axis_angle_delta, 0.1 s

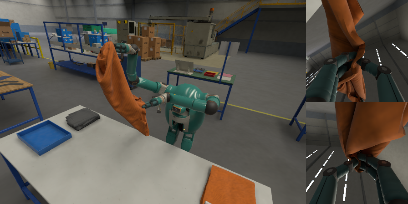R 644 -281 812, 99 8 15, -6 99 -15, 0, tips 0 -5 141, 12 9 145, -12 8 145. L 582 -102 471, 97 -26 1, 22 83 52, 0, tips 0 5 141, 12 -7 144, -12 -6 144. Base. Camera 1249 334 909, -78 -43 -45, -50 86 5

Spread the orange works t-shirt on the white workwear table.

right position: 0.0 -2.6 -1.4; rotation: -0.99 0.12 0.11 2.3; thumb: 0.0 2.0 -1.3; index: 0.0 -2.1 -1.0; middle: 0.0 -1.9 -1.0
left position: -0.1 1.8 1.8; rotation: 0.95 -0.30 -0.09 5.7; thumb: 0.0 -2.1 -1.3; index: 0.0 1.8 -0.8; middle: 0.0 1.7 -0.8
base: 0.0 0.0 0.0
